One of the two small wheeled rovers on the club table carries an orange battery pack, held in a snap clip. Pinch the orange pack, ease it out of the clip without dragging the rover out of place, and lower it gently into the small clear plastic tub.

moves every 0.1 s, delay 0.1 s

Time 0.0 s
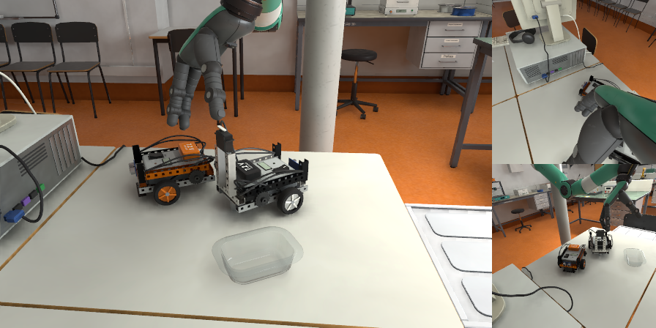C527 R477552401489586451443535574119t521486652i530630654m506630655

hold
Ri499500500m500498500
Ri497500500m500476498
Ri494500500m501446482
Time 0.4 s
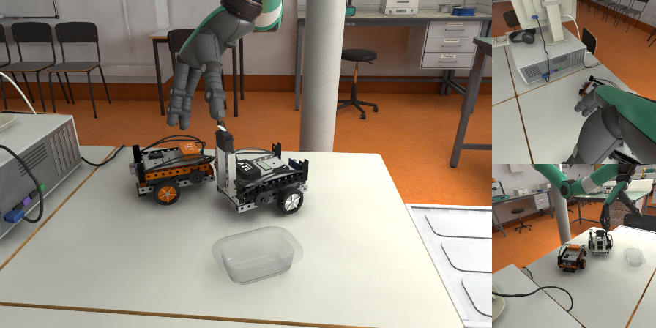C527 R477552401489586451443535574119t521486652i529630654m506624654

Ri493500499m502433454
Rm502450448
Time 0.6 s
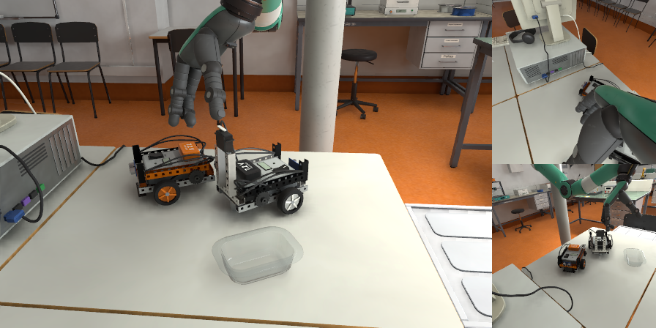C527 R477552401489586451443535574103t521486652i526629653m506590646

Rm502477462
Rm501494484
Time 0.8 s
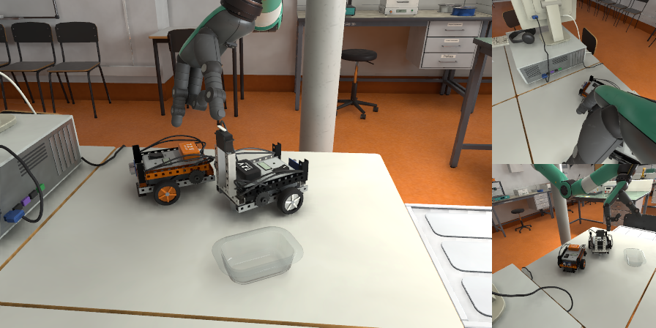C527 R477552401489586451443535574085t521486652i522626654m508557607

Rm501498492
Ri499499500m500500494
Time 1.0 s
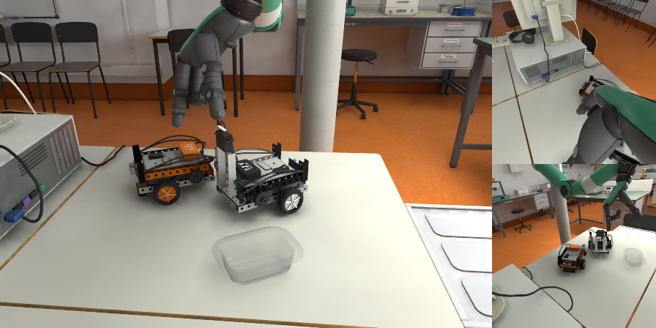C527 R477552401489586451443535574083t521486652i522625654m508554598

R500501506498496502500t500506501i499494500
R500503517495491505500t500511501i499489500
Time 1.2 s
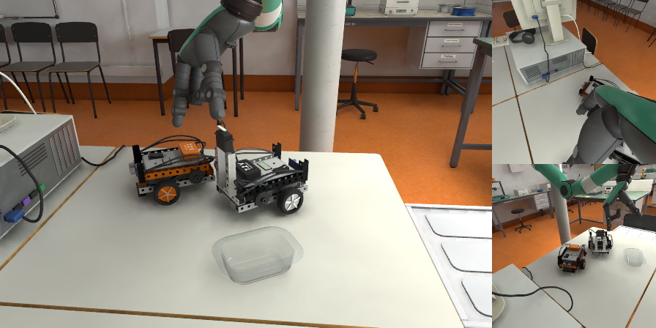C527 R477552401489586450443536574082t521486652i522623655m509554594

R500505528496486506500t500513501i500491499
R499505536499483506500t500513500
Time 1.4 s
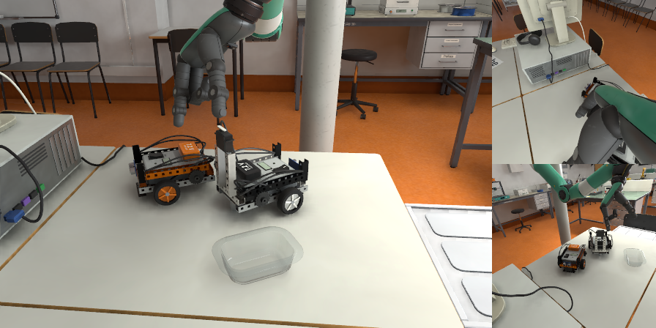C527 R477553406490584446435536567070t522494653i521615656m508555593

R499505538502483505500t500512500i500495499
R498506537504483505500t500513500i500495500
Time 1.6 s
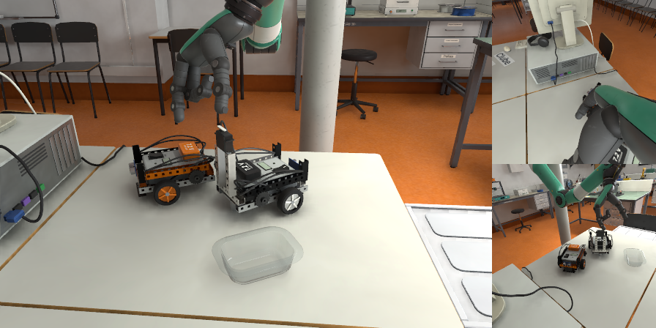C527 R477554416495583445423532555058t522504653i521611654m508555593

R497507535506484505500t500506500i500494500
R496507534507485504500t500505500i500495500
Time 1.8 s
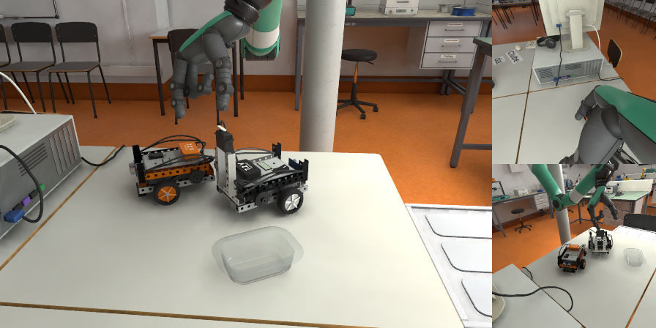C527 R477555424499585448416527546050t522510653i521607655m508555593

R496507532507485503500t500503500i500496500m500500499
R495507531508486503500t500513500i501487500m500500496
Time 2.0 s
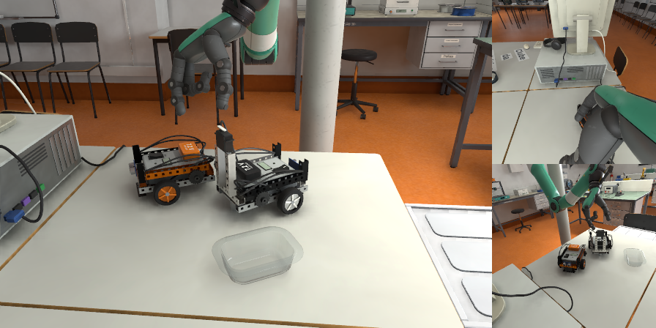C527 R476557431503588453410523537047t522512653i521604655m508555593

R494508529508486503500t500503500i500496500m500500499
R492509529506485503500t500498500i500502500m500500501
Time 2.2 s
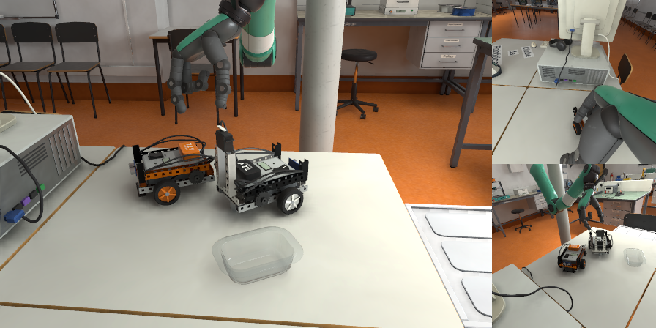C527 R475559438505591458406518528036t522519653i522597655m508555591

R490511529504485504500
R490512528503484505500
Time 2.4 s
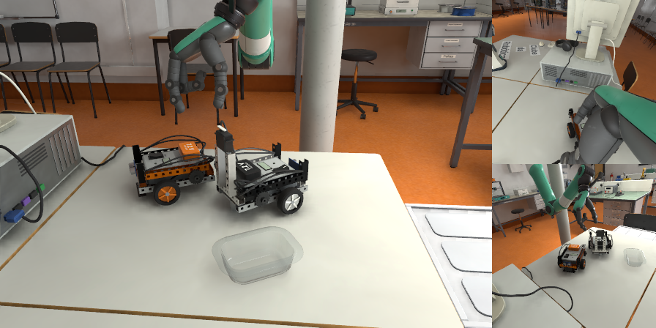C527 R473561445507592462403515517044t522514653i522602655m508555593

R488513528502483505500
R487514528501483505500
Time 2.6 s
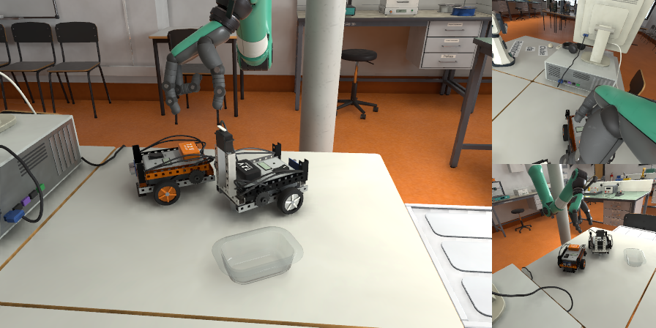C527 R471563449508593464401512508045t522513653i522603655m508555593

R485516527500484505500
R484518527499484505500
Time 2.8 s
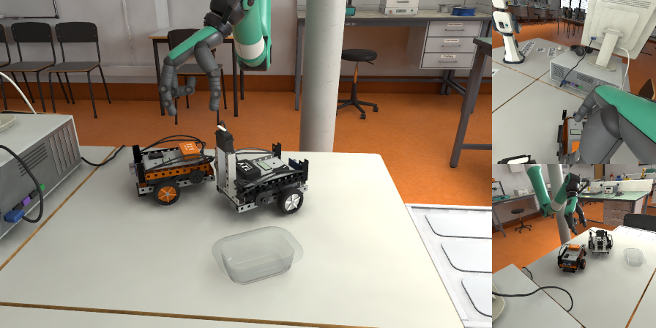C527 R468567456509594466400508495046t522513653i522603655m508555593

R484522526499483505500
R485526525499483505500
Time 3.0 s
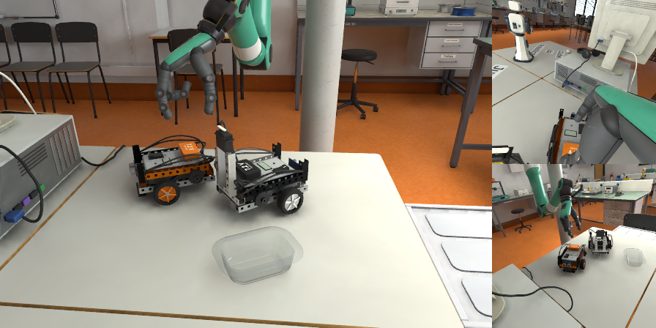C527 R464571461510594467402504482046t522513653i522603655m508555593

R489526518499488503500
R494523509499494502500
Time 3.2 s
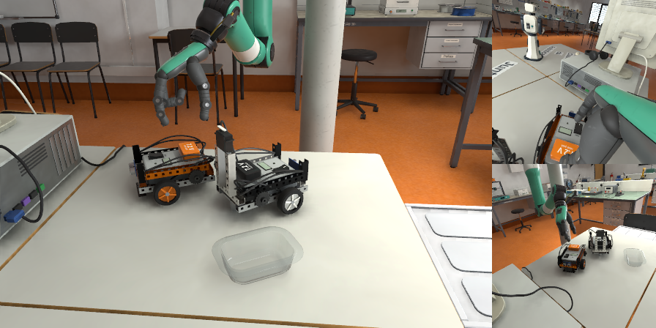C527 R461577467512594468405501470046t522513653i522603655m508555593

R498516502
hold
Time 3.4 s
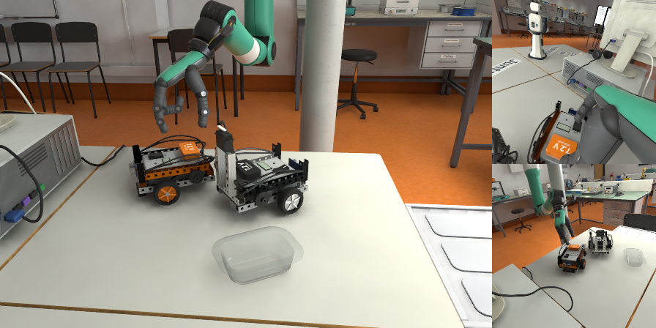C527 R460582468512594468406500466046t522513653i522603655m508555593

R500501500500500500500
hold
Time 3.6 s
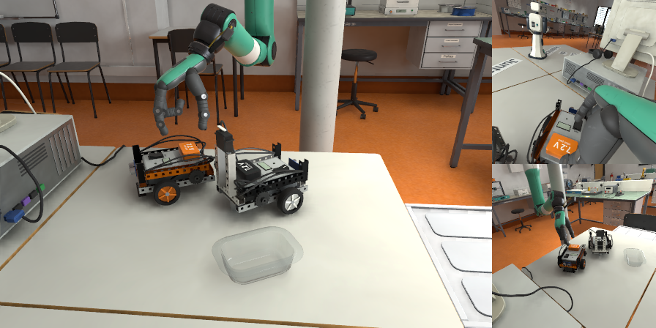C527 R460582468512594468406500466046t522513653i522603655m508555593

Rt500501500
R501507499t500505500i500495500
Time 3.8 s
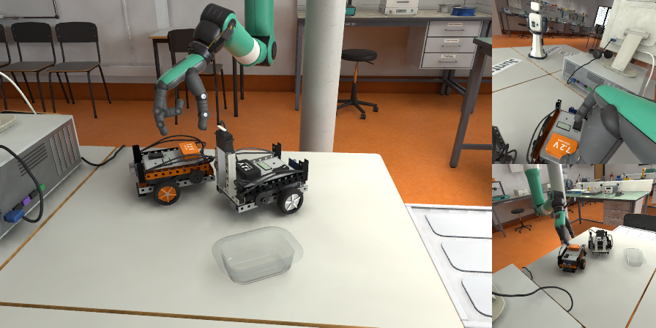C527 R460582468512594468406500466046t522513653i522603655m508555593

R503517497
R504522496t500505500i500495500
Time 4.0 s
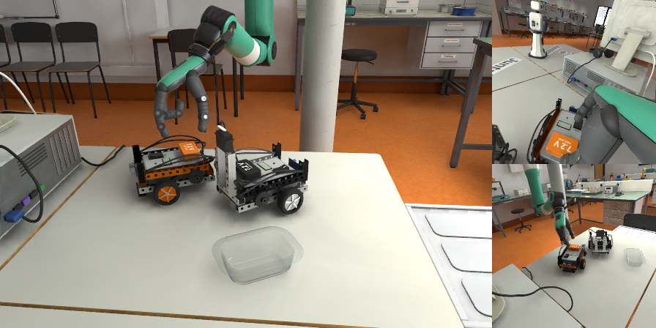C527 R460586467512594468406500466041t522516653i522600655m508555593

R503522494t500504500i500495500
R502518494t500504500i500495500
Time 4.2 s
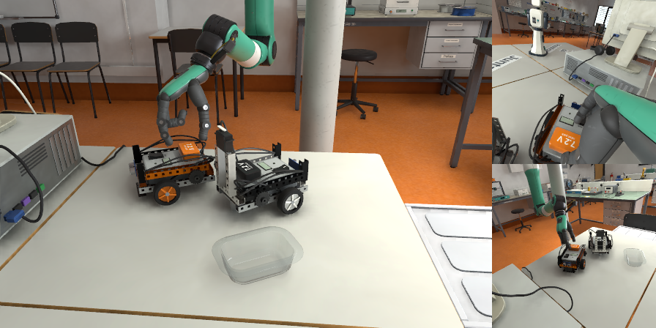C527 R461590466512594468406500466038t522518653i522598655m508555593

R502512495t500504500i500495500
R501507498t499504500i500495500
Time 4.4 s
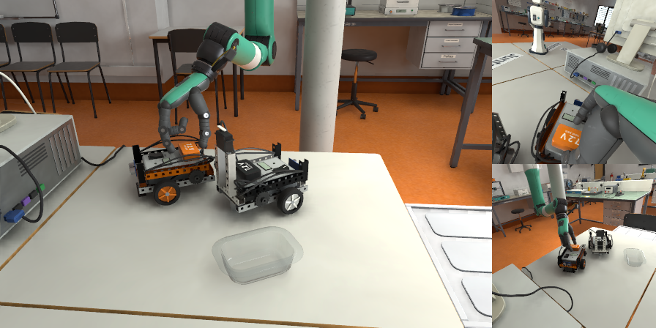C527 R461593465512594468406500466034t522520653i522595655m508555593

Ri500495500
Rt500504500i500495500
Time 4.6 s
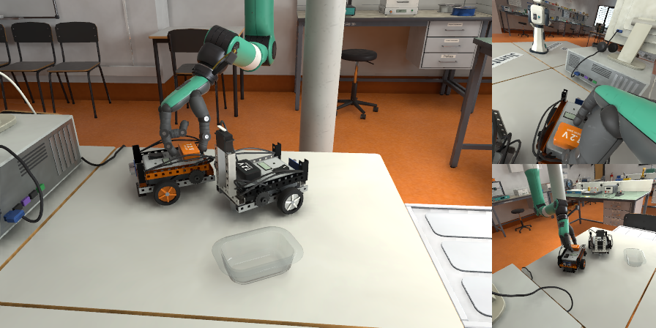C527 R462595465512594468406500466031t521522653i522592655m508555593

Rt500504500i500495500
Rt501504500i501495500
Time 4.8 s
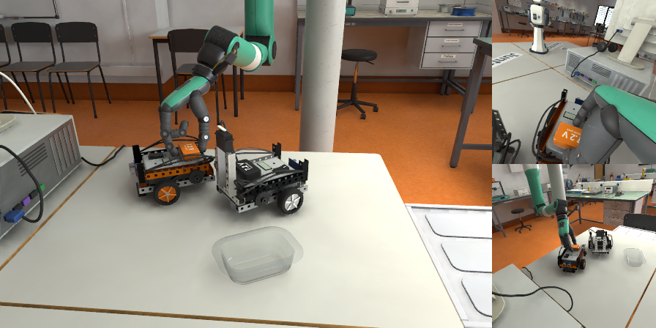C527 R462595465512594468406500466028t521524653i522590655m508555593

R500500500500499500500t500504500i500495500
Rt500499500i500495500
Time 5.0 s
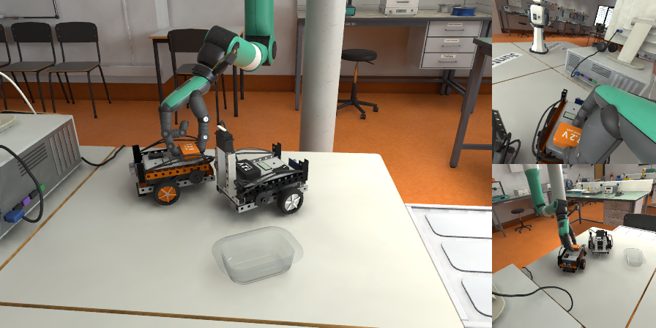C527 R462595465512594468406500466023t521526653i523586655m508555593

Rt500499500i500495500
Rt501505499i501495499
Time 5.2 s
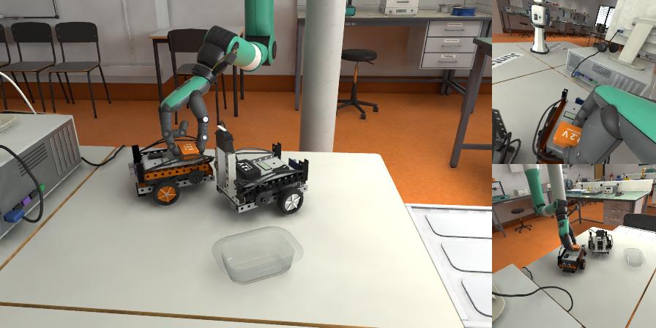C527 R462595465512594468406500466023t521525653i523584655m508555593

Rt501515498i502488497m500500496
Rt502523495i503481494
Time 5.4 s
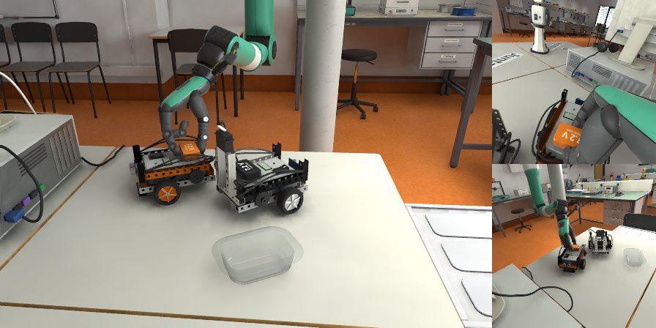C527 R462595465512594468406500466021t521527653i523583655m508555592

Rt502523495i503480494
Rt502524494i504478493m500500496
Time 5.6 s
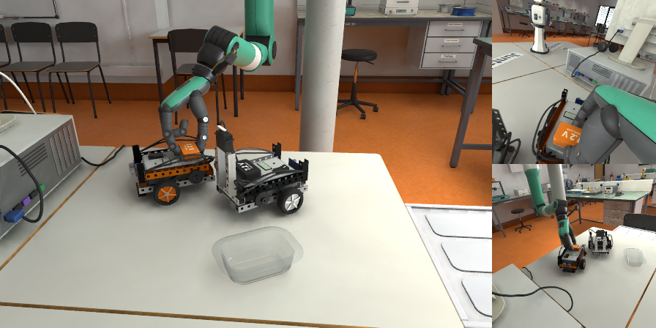C527 R462595465512594468406500466020t521528653i523583655m508555589

Rm500500496
Rm500500496
R500498499m500500496
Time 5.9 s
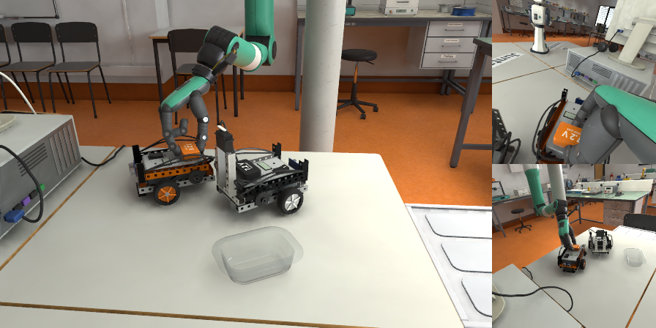C527 R462595465512594468406500466020t522528653i524583655m508555586

R500497499
R500496499i502478493m500500496
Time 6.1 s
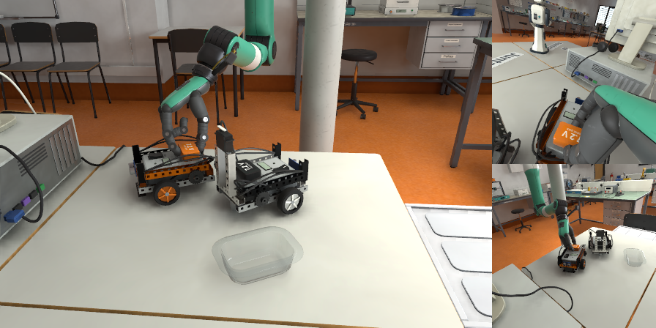C527 R462595465512594468406500466020t522529653i524583655m508555584

R500495500
R500495500m500500497
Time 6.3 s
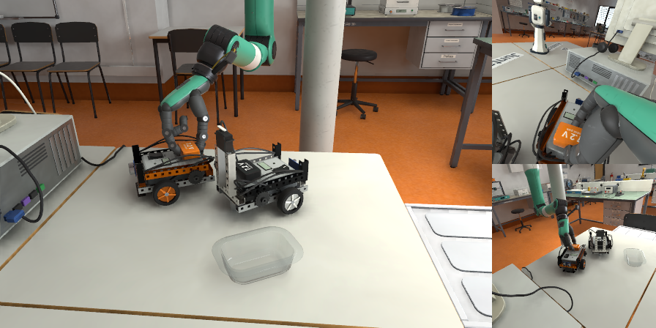C527 R462594465512594468406500466020t521529653i524583655m508555582

R500495500m500501497
R500494500
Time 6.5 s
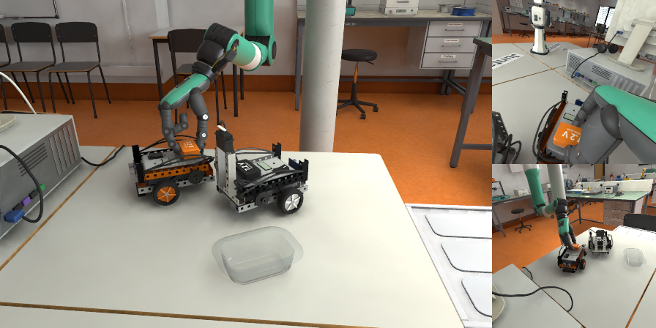C527 R462593465512594468406500466020t521528653i523583654m509555580

R500492501
R500493501
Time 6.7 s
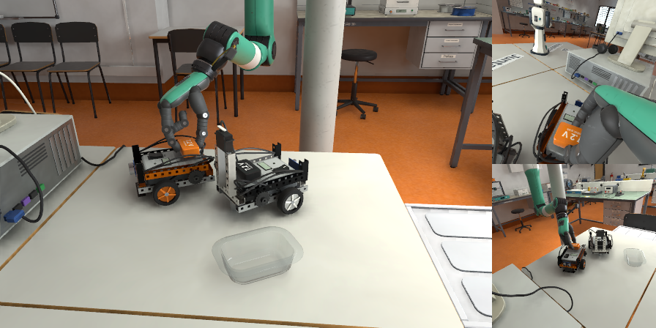C527 R462592465512594468406500466020t521528653i523583654m509556579

R500497500
hold
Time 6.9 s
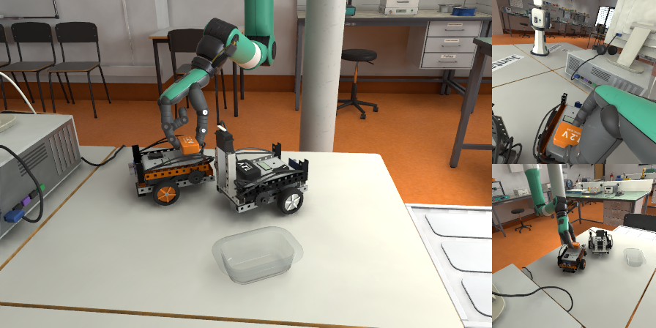C527 R462590465512594468406500466020t521528653i523583654m509556578

hold
R500498500
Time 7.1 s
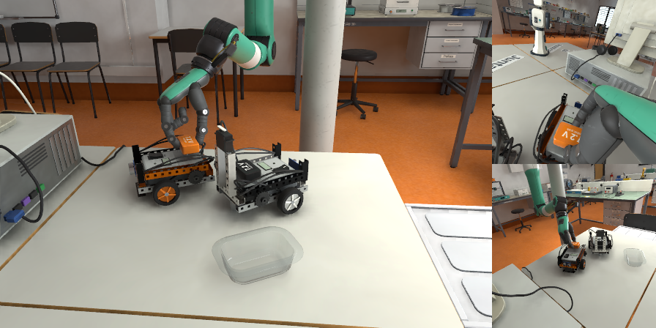C527 R462590465512594468406500466020t521528653i523583654m509556578

R500491499
R500481498
